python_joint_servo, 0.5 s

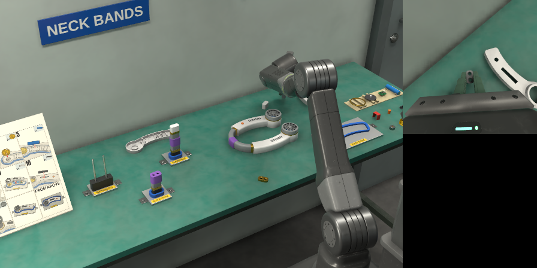R joints 15 50 59 -23 39 38, 757 -311 842, 46 -38 -80, -64 -77 0, 15. Torso joints 271. Base. Camera -733 936 1974, 71 -42 -57, -51 -86 0
arm.servo_j([0.269, 0.879, 1.024, -0.396, 0.684, 0.663])
arm.gripper.move(0.015)
torso.move(0.271)
base.move(0.000, 0.000, 0.000)

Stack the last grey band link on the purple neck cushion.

arm.servo_j([0.211, 0.706, 1.180, -0.137, 0.634, 0.217])
arm.gripper.move(0.000)
